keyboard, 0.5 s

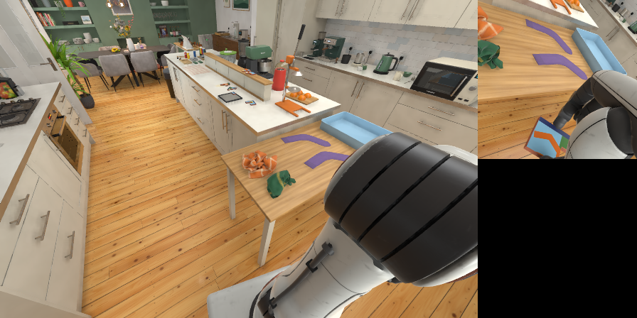R 470 587 414, -1 100 0, 27 0 96, 30, tips 21 31 177, 21 101 178, 9 64 89, -14 61 79, -31 59 72. Base. Head -17 41. Camera 742, 0 66 75, 100 0 0

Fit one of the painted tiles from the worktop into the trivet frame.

> x15 B 74 93 -7.4
